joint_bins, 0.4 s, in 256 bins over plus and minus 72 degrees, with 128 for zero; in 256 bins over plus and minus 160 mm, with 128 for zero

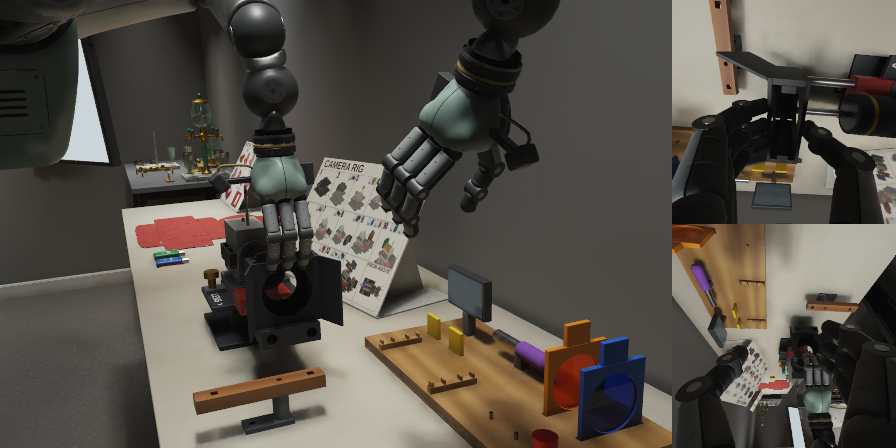R joints 113 78 -111 107 -75 30 -57, 455 -350 278, 0 48 -88, -100 0 0, 79, tips 0 -49 145, 23 48 147, 0 47 147, -23 47 147. L joints 105 -5 -111 105 -64 8 99, 385 -85 177, 0 0 -100, 17 99 0, 31, tips 0 26 144, 23 -23 146, 0 -23 147, -23 -23 147. Torso joints 878. Base. Camera 28 -872 406, 48 85 -21, 86 -50 -5

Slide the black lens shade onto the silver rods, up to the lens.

128 128 128 128 128 128 128 162 128 128 128 128 128 128 128 128 128 128 128 128 128 129 128 129 128 127 128 34 128 128 128 128 128 128 128 128 128 128 128 128 128 128 128 128
